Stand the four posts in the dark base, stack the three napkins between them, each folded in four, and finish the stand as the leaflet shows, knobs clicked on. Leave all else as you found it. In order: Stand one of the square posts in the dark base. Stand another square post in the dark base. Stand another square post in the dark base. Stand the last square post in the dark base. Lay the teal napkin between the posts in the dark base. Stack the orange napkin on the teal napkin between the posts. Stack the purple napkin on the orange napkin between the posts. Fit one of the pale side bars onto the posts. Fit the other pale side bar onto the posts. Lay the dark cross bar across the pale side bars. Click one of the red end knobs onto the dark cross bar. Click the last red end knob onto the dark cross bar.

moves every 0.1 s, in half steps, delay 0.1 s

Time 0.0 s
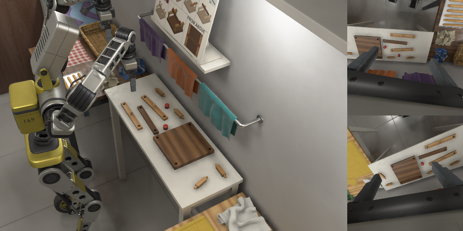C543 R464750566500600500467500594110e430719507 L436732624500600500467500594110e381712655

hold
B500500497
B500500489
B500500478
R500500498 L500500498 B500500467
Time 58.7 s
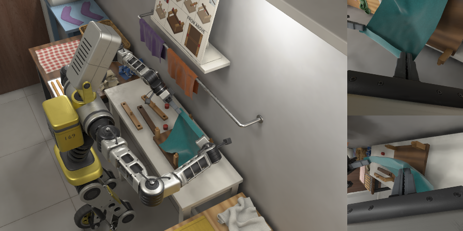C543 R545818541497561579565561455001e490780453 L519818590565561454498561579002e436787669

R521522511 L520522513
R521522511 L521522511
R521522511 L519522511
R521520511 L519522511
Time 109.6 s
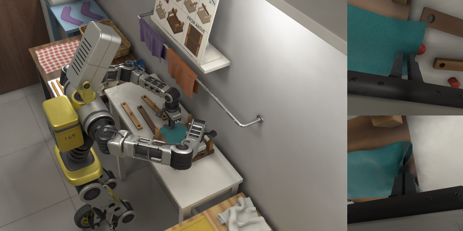C543 R535857558495599509548511413002e516777489 L509858605500600500453500588012e451803648

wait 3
L498494500500500500532
L498484500
L500474500
L500466502
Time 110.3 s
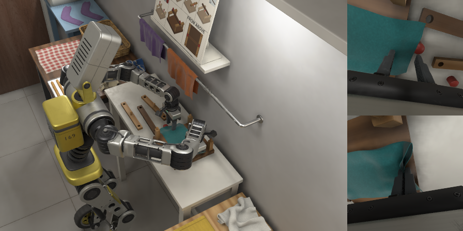C543 R535857558495599509548511413002e516777489 L508855604500600500453500588044e451803649

L499462504501500496500
L499462506499502490500
L499462508497504481500
L497462510494506473500
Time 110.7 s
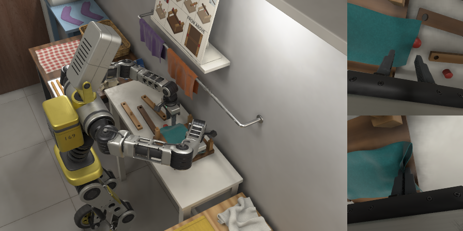C543 R535857558495599509548511413002e516777489 L508847605505600499454503589044e451800651

L492462515492506469500
L487464518492506469500
L485464520494506469500e448494551
L483464522494506471500
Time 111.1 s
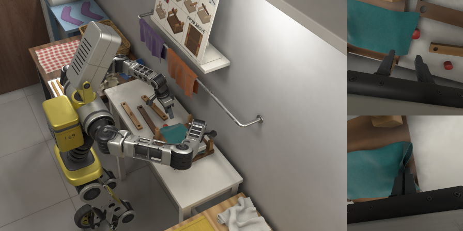C543 R535857558495599509548511413002e516777489 L506839609528596493460518590044e442800661

L480464523494506471500
L478464525492508469500
L480466525492508469500
L482466528494506469500
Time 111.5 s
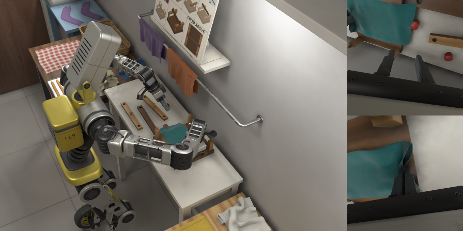C543 R535857558495599509548511413002e516777489 L502831614549586487471531591044e429799672

L484466528494506469500
L484466528494506471500
L486466528500508470500
L488468527506508471500
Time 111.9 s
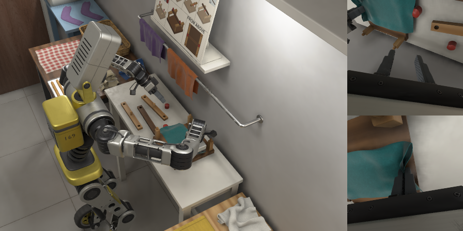C543 R535857558495599509548511413002e516777489 L498823620567572481483540590044e412800679

L490470529508508471500
L490468529510508471500
L490468529512508471500
L490468529512508471500
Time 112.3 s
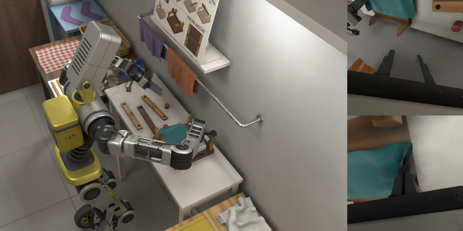C543 R535857558495599509548511413002e516777489 L496816626580557481498535594044e398798682

L489470531511508469500
L489470531511508469500
L489470531510508471500
L489470531510506471500
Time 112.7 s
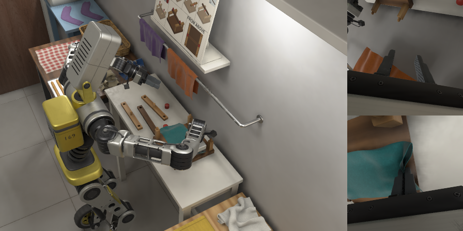C543 R534857558495599509548511413002e516777489 L494810633590539480510526596044e385796682

L489472533512506471500
L489472533512508469500
L491472533511508469500
L489472533510508471500
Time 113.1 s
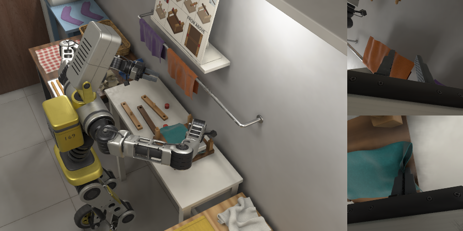C543 R535857558495599509548511413002e516777489 L491803640595520477520514597044e374792681

L490474529510508473500
L492480525509506477500
L497486522507504481500
L498488516504504486500
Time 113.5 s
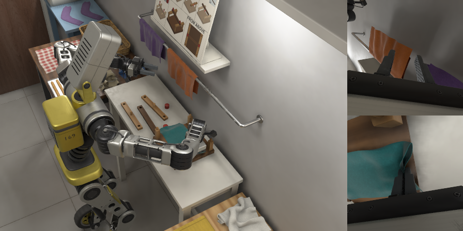C543 R535857558495599509548511413002e516777489 L489798646596504473527503596044e367792679

L499494510503502492500
hold
L500500500
hold
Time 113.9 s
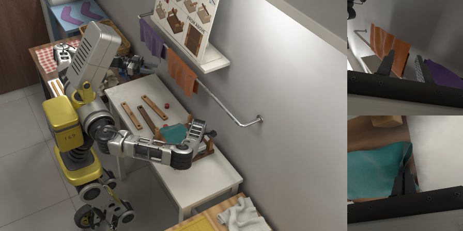C543 R535857558495599509548511413002e516777489 L489797648596500471529500596044e365795678

hold
R503500496504500503500
R505498491508500503500
R508494487509502505500
R508492485513502508500
